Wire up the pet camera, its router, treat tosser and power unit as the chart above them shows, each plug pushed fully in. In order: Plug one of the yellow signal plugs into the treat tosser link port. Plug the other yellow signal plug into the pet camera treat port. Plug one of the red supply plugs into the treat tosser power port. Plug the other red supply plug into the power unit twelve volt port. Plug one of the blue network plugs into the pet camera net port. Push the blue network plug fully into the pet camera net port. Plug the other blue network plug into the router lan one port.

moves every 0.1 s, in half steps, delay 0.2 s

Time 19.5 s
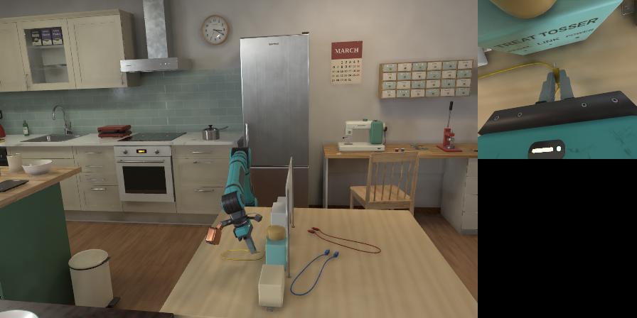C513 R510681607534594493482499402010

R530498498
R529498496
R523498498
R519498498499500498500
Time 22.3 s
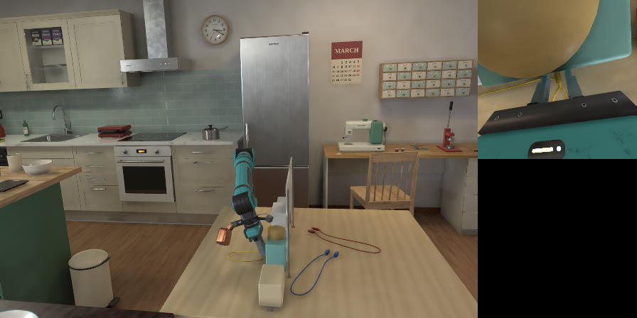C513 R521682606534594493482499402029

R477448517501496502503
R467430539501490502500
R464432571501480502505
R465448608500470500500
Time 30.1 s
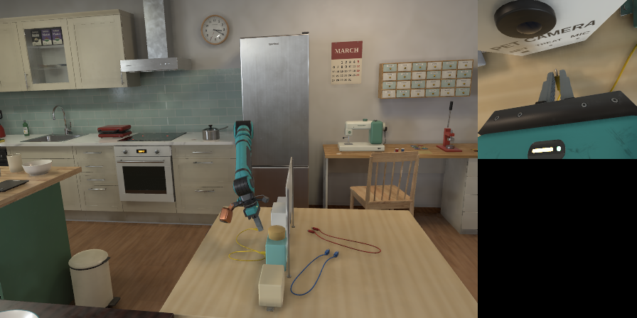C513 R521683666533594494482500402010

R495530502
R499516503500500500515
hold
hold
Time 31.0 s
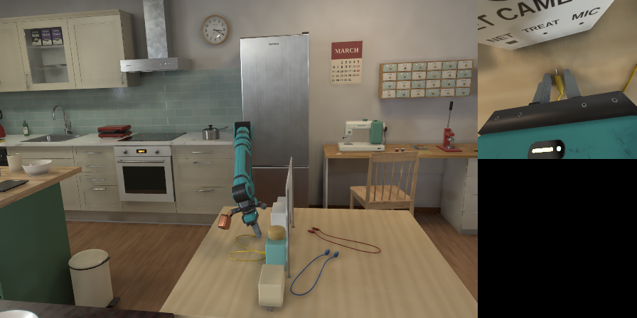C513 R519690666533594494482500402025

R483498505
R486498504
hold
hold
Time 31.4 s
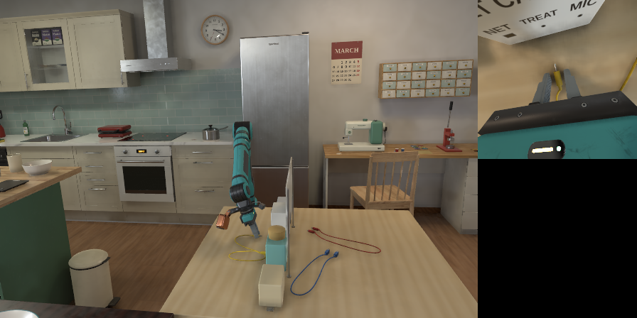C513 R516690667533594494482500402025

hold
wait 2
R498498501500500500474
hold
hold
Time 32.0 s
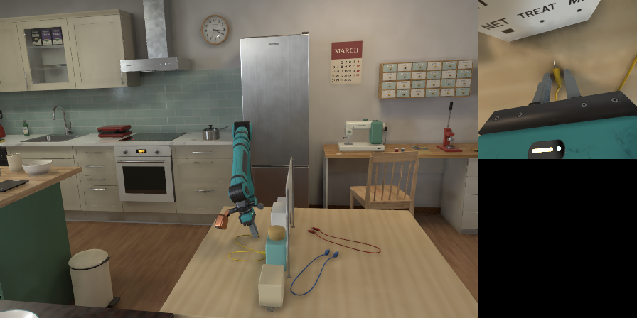C513 R515690667533594494482500402020

hold
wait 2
R505484502
R507470501
R515456500499500503500
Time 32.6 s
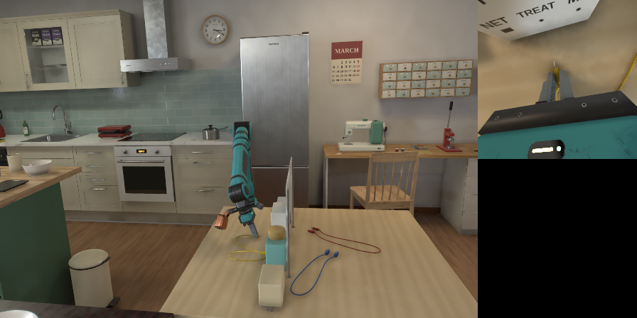C513 R515690667533594494482500402010

R523452498
R531460497
R533474496
R523486499
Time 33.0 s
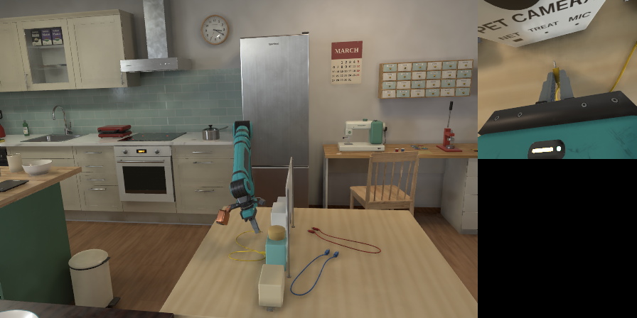C513 R518683666532594494482500402010

hold
hold
hold
hold
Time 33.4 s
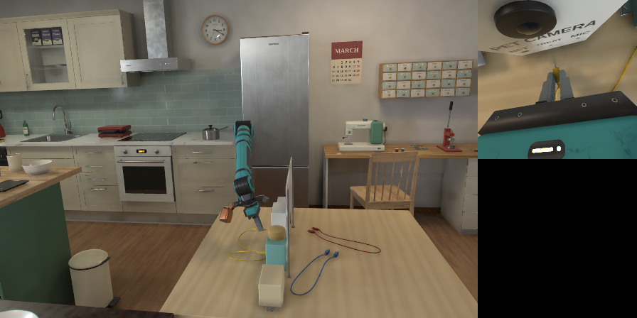C513 R521682666532594494482500402010

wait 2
R513496499
R523496497
R533496495499500498500
R533498495
R529498496
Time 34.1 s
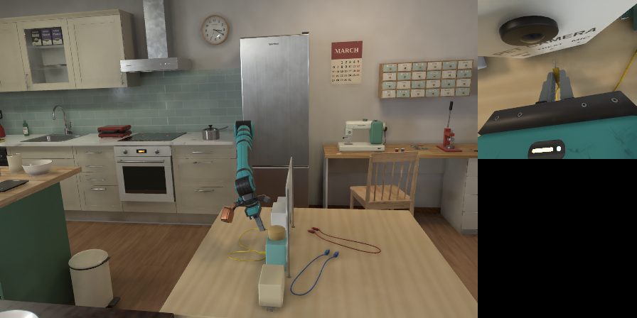C513 R524682665532594494482500402010

R523498497499500498500
R519498498500500496500
R517498499499500494500
R519498498
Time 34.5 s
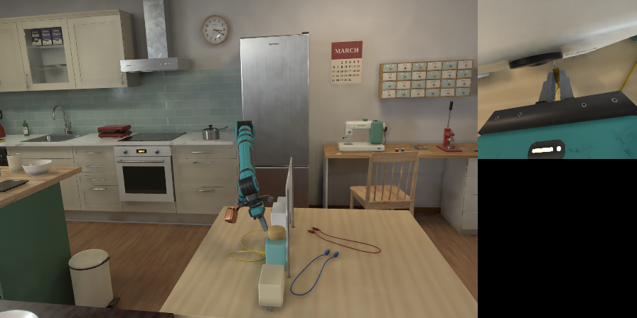C513 R528682664534594494482500402010

R521498497
R523496496
R521496497
hold
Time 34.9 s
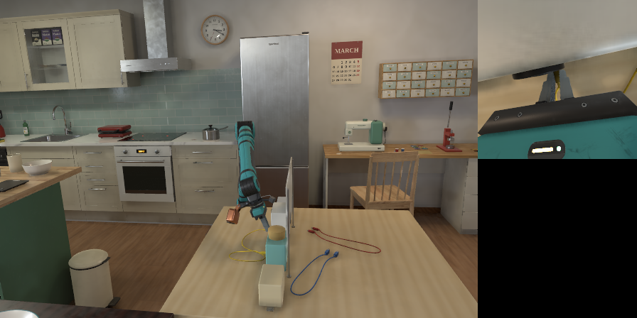C513 R530682664535593494482500402010

R514498498
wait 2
R503498501498500501500
R496496502499500503500
hold
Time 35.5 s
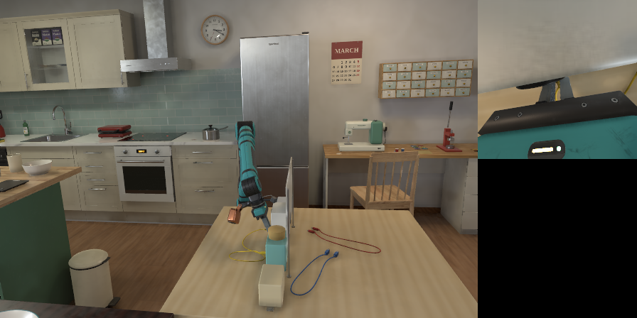C513 R531682664535594494482500402010

hold
hold
hold
hold
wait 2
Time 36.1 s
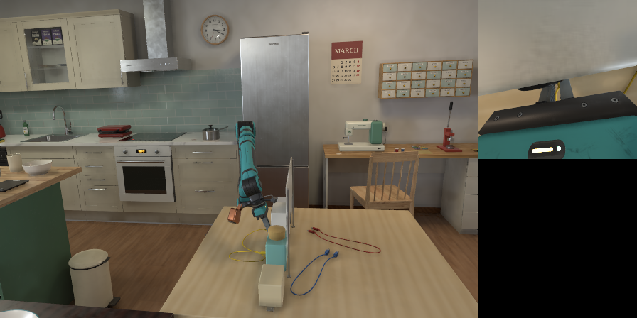C513 R531682664534594494483500402010

R496496502
hold
hold
R501498502
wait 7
R501498502500500500520
hold
hold
hold
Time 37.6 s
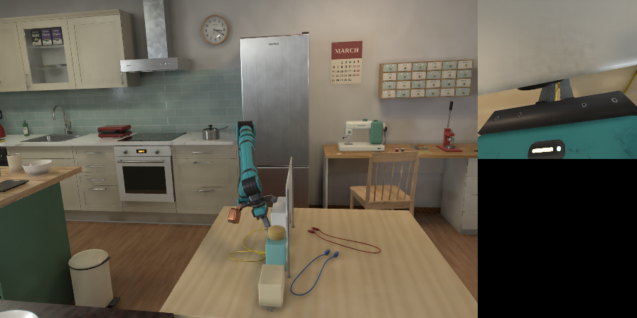C513 R531682664534594494482500402022

R496492502
R488474503501500502500
R476452511
R470428531501492502500
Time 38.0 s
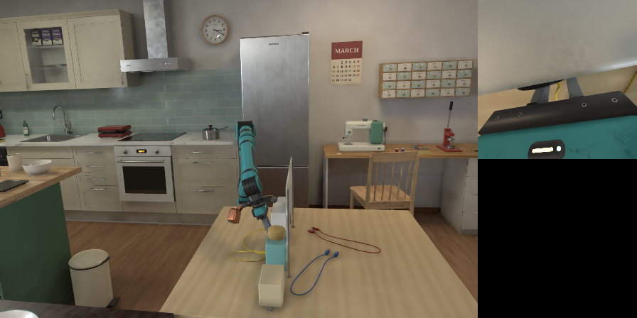C513 R531681664534594494482500402030

R469416558500482500500
R475422594500468500500
R485434624500456500500
R493446644500448500500
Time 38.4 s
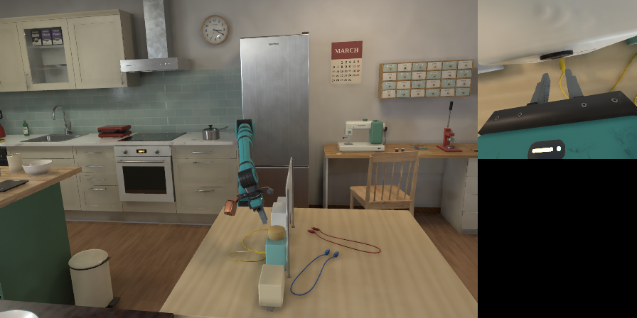C513 R526669671534594497491500400030

R496452652500444500500
R496454656500442500500
R496454656500442500500
R497454656502442500500
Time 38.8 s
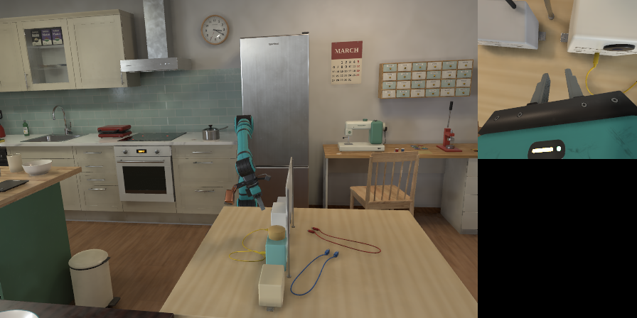C513 R525661695533594506521499402030

R498454656502442500500
R504454656502440500500
R514454654502438500500
R532454650502432501500
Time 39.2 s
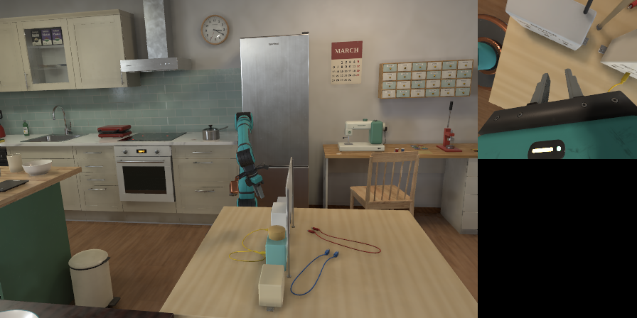C513 R524654720530594517551499414030

R555458641502426501500
R586464621502422501500
R611470596500422500500
R634478564500426500500
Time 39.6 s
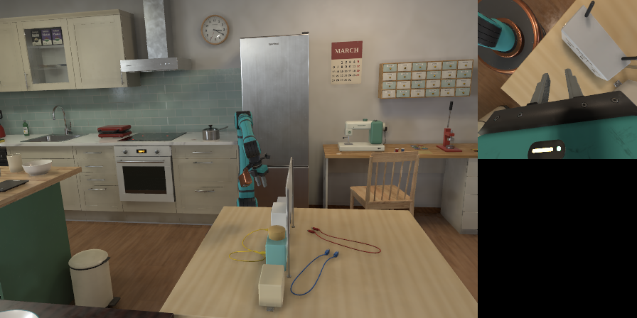C513 R532647743520594527581500441030

R647484537501430499500
R656490515502436499500
R661496498502440499500
R658502483502442499500
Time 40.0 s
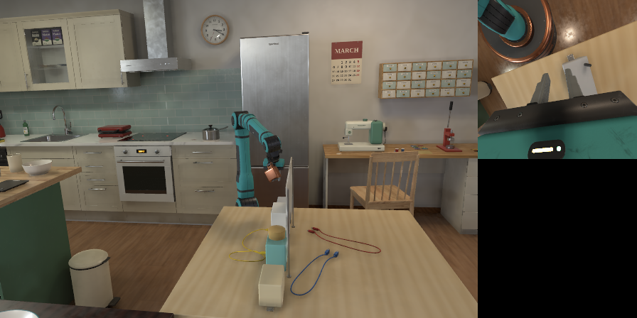C513 R554644751507594533598500478030

R654508466502442499500
R646516444501442498500
R633524423502442498500
R611534400502444498500
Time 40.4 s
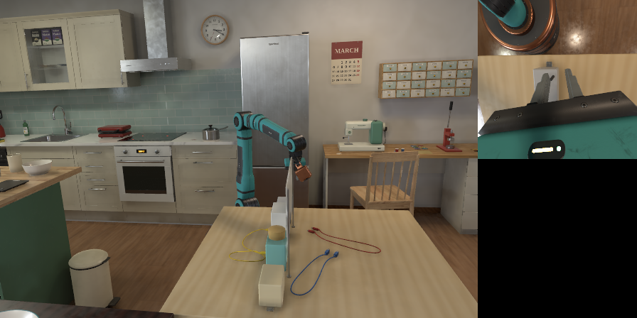C513 R579645747495594534599501512030

R585542381500448498500
R556548364500454498500
R533552357500460498500
R513554354500466500500
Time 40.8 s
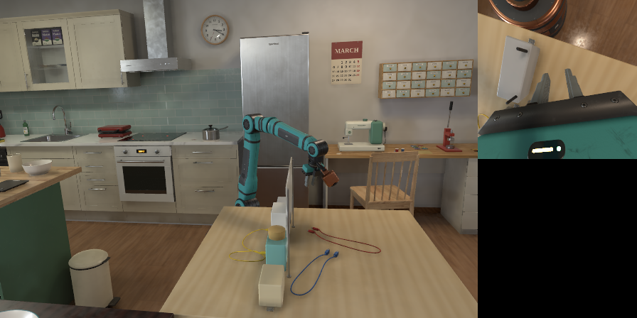C513 R595651729486594531591500541030

R501554352498468500500
R496554351498470499500
R492554351498470499500
R492556357500472500500
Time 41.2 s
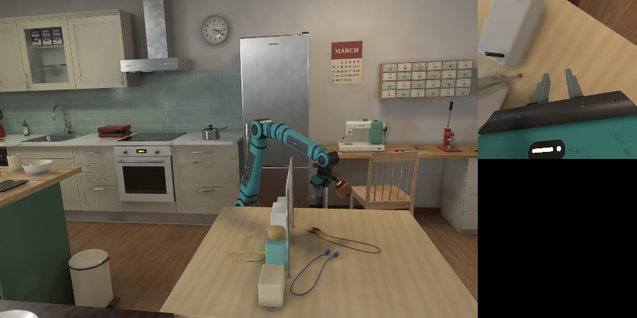C513 R597660704480594528582500558030

R490558369500474500500
R488564394499476502500
R484568423497482501500
R482566459
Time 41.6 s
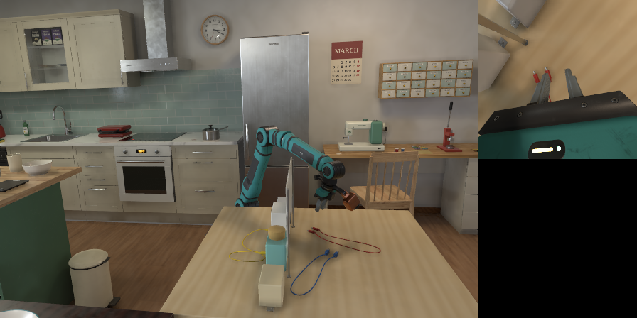C513 R596670682476594525572499570030

R484554488
R489534502498498499500
hold
hold
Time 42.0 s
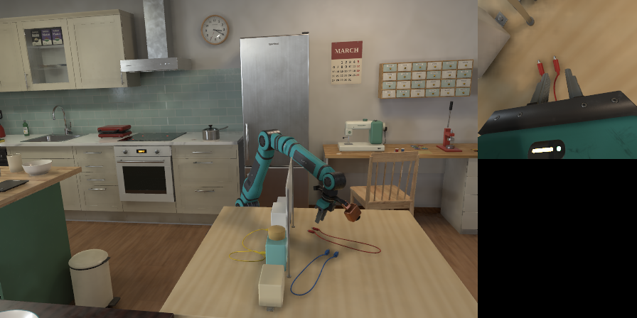C513 R593680678475594524568500573030

R497498501
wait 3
R495510504
R490524508
R486538510
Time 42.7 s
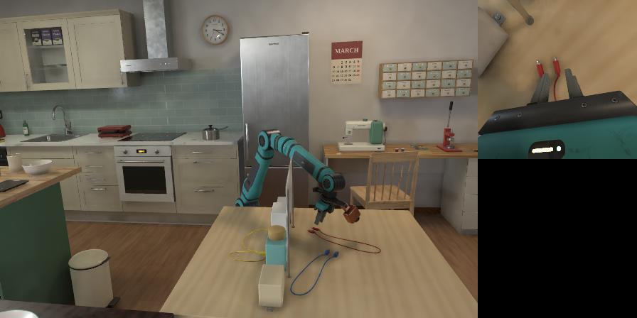C513 R593681678475594523568500573030

R485542512
R486538510
R488532511
R493518507500500500500
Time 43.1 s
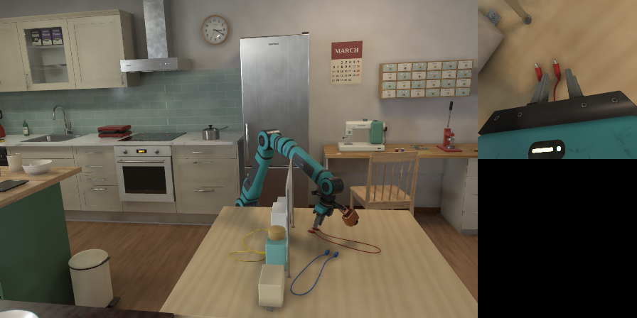C513 R591687679475594523568500573030

hold
hold
R497498501500500500470
hold
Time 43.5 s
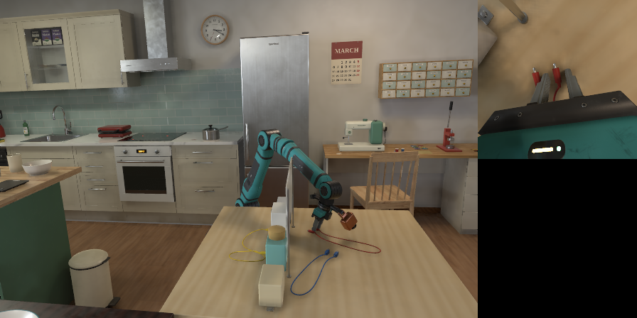C513 R590690680475594523568500573030

hold
hold
hold
hold
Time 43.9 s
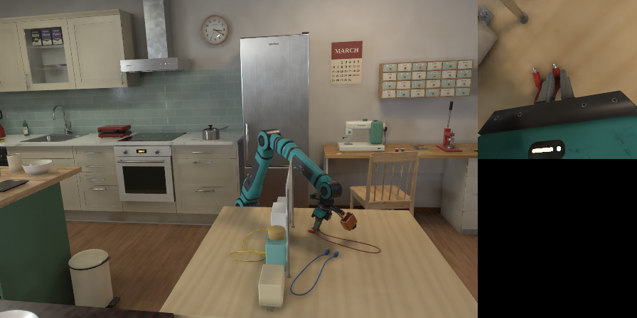C513 R590690680475594523568500573011

R504478501
R512454500
R523418501500504500500
R531392504498508499500
R536370511496518495500
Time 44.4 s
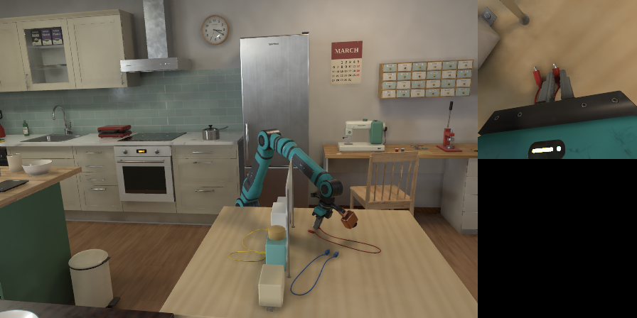C513 R592685680475594523568500573011

R537360521494526494500
R535352531492534493500
R535352536491538492500
R535352538488542492500
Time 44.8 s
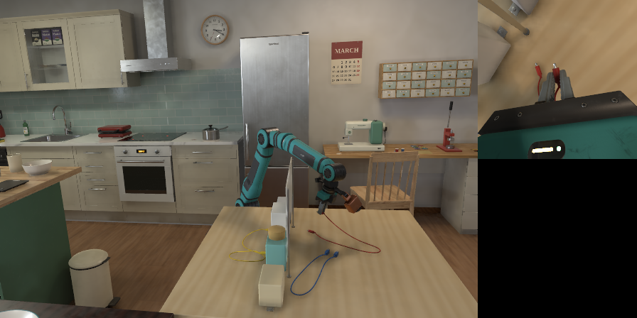C513 R598663682480595523577500564011

R533352539487542490500
R534352539482542486500
R533352539474542483500
R531354541467542477500
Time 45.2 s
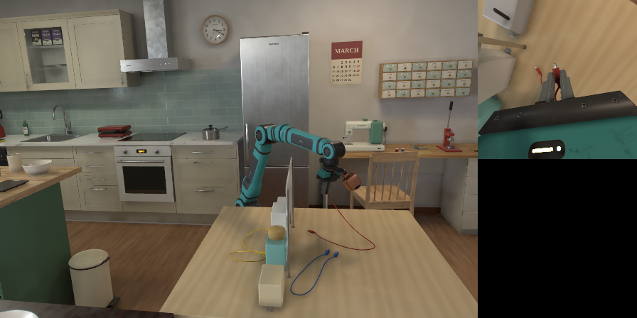C513 R604639688491598520590500544011

R530352541464542474500
R526354544462540470500
R524352545464540469500
R522354548466538468500
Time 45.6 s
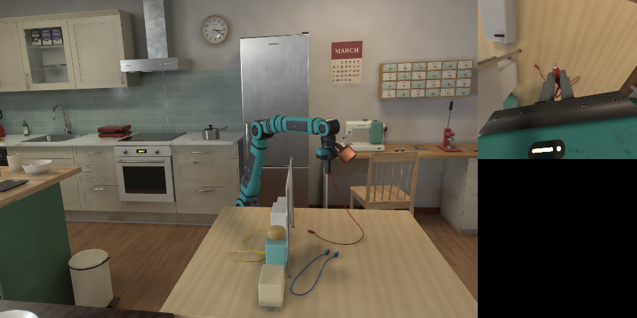C513 R609616694506600501597494521011

R522352552470538467500
R518354553473536466500
R515354556477536465500
R513356558479534463500
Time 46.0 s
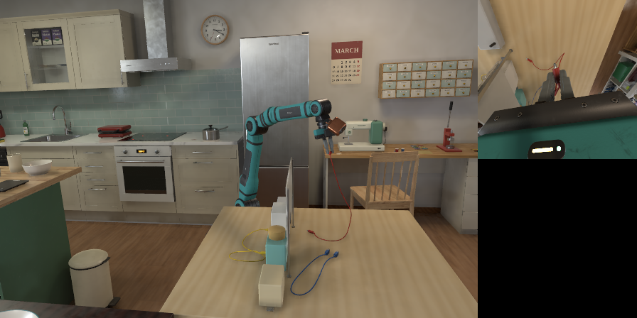C513 R613592702522595480598478502011

R508356561481532462500
R506356562483530462500
R503356566483530460500
R503356566486528460500
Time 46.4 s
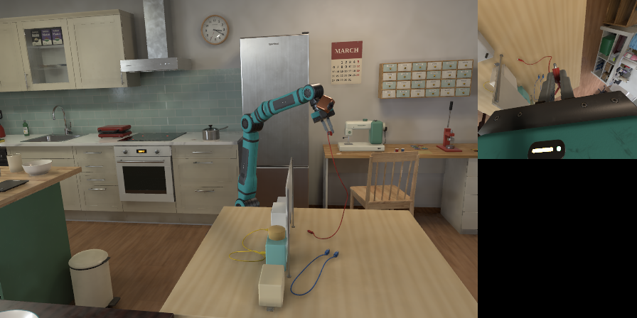C513 R615569712536586464590458488011

R499358567487526458500
R499360565490524456500
R497362565489522456500
R492368563491522455500
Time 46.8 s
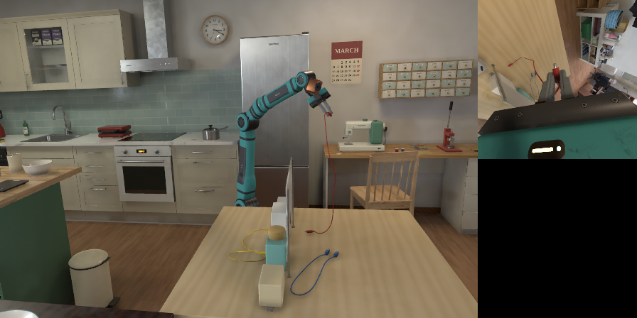C513 R616546722547573451575437478011

R487372560494522455500
R481380553496522455500
R478386551499520457500
R474394547500518460500
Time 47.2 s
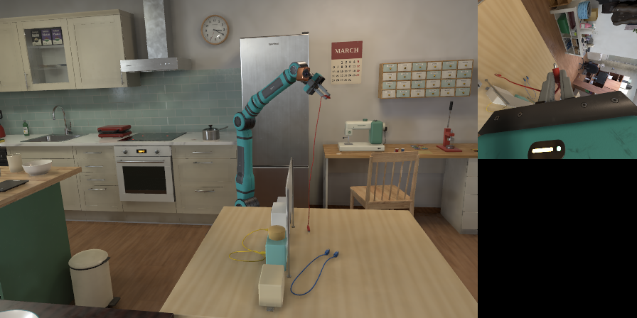C513 R615525732557558442553420472011

R470400544501518463500
R465408539501518464500
R462412537503518465500
R456418535504516467500
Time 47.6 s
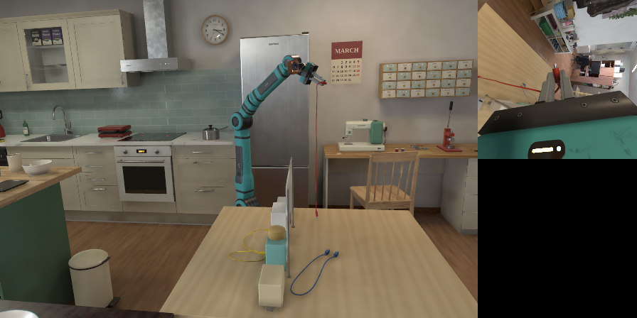C513 R610508739562545436532411467011

R447420533504516470500
R436424533504516473500
R424426530506518473500
R408428529505520474500
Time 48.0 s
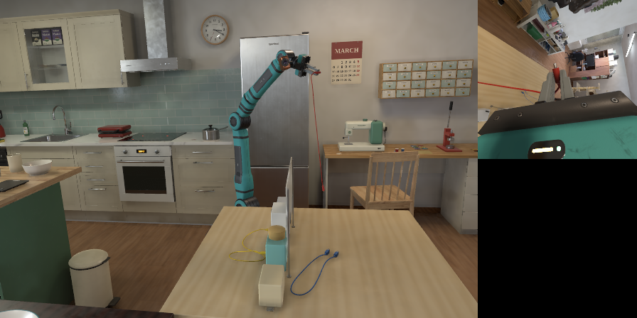C513 R603495744563536431512408463011

R395432527505522477500
R388438522504524480500
R382444518503524482500
R378452510502526487500
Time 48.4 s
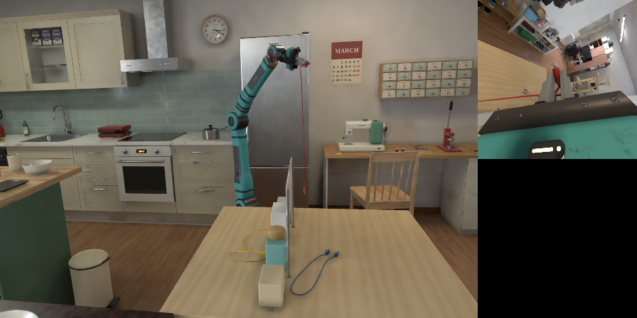C513 R589486747560530426497408460011

R375462501502528491500
R374474487501530496500
R373484475502532499500
R374496466501534504500
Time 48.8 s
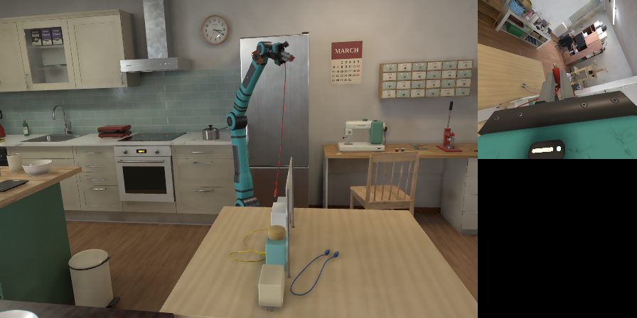C513 R567478748549527417483410460011

R376504458502534506500
R378508455501534506500
R377508456501532506500
R380508457500532507500
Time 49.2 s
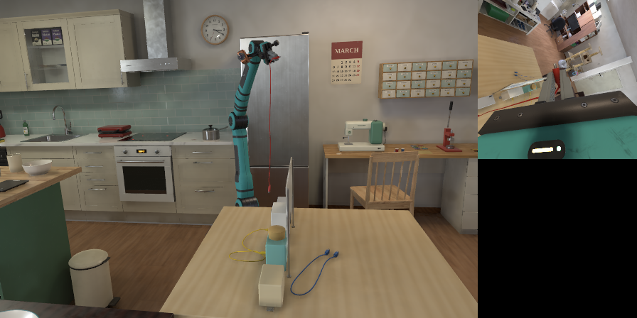C513 R547478742533529410478410463011

R384508459500530507500
R401508463499526506500
R423506472500520503500
R453504483500514503500
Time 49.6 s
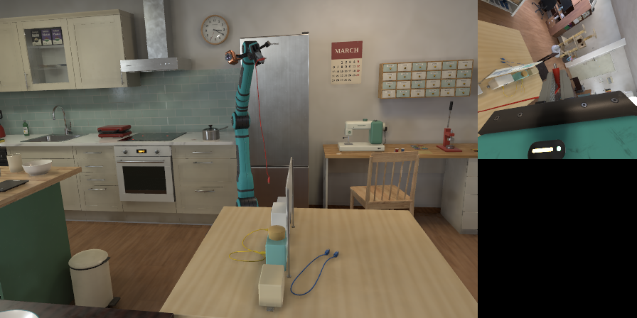C513 R528479735518530406475409467011

hold
hold
hold
hold
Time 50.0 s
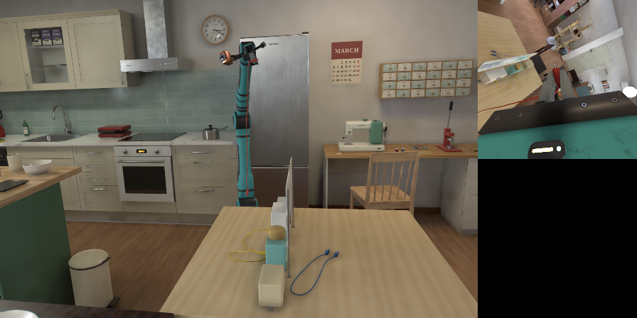C513 R522480732512530405474409468011

hold
hold
hold
hold
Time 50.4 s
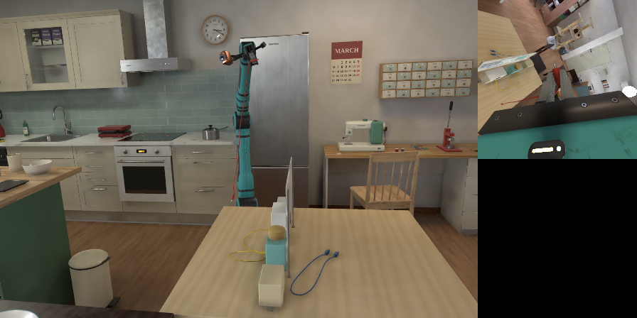C513 R522480732511530405474409468011

R500498503
hold
hold
hold
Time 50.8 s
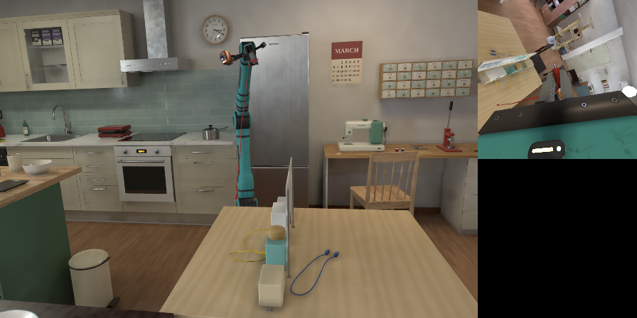C513 R522480732511530405474409468011

hold
hold
R500516503506500500500
R497538503514500502500
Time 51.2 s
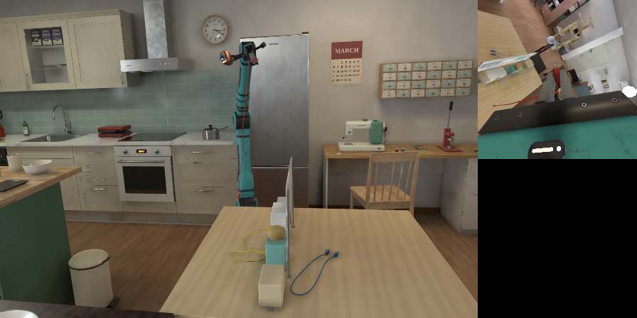C513 R522480732511530405474409468011

R494566500524500504500
R492586500534500506500
R492600497538500507500
R492606496540502507500
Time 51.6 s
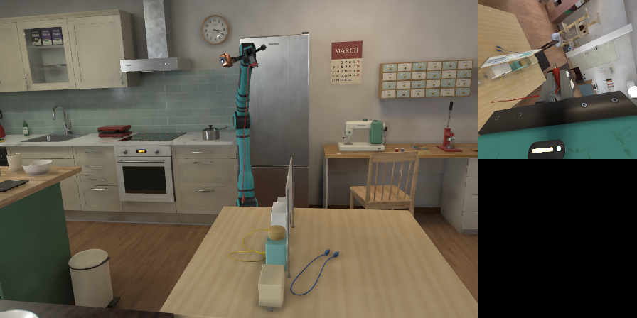C513 R521489732511540409475412459011

R492608498542502506500
R490608495541502506500
R486606476537500506500
R482600452530500507500
